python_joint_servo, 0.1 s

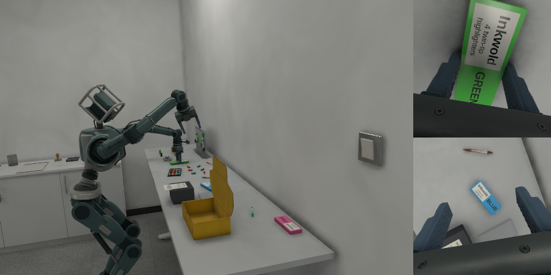R joints 125 52 -91 67 -70 98 -59, 535 -342 342, 35 29 -89, 93 -21 30, 80. L joints 96 38 -103 82 96 -82 49, 538 216 17, 0 0 -100, 11 -99 0, 51. Torso joints 317. Base. Camera 187 -2052 615, 24 95 -18, 97 -25 -5
right.servo_j([2.187, 0.909, -1.590, 1.171, -1.213, 1.702, -1.029])
right.gripper.move(0.080)
left.servo_j([1.678, 0.661, -1.790, 1.428, 1.674, -1.430, 0.862])
left.gripper.move(0.051)
torso.move(0.317)
base.move(0.000, 0.000, 0.000)

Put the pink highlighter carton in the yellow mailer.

right.servo_j([2.187, 0.910, -1.589, 1.172, -1.213, 1.702, -1.029])
left.servo_j([1.688, 0.662, -1.783, 1.429, 1.680, -1.444, 0.853])
left.gripper.move(0.050)
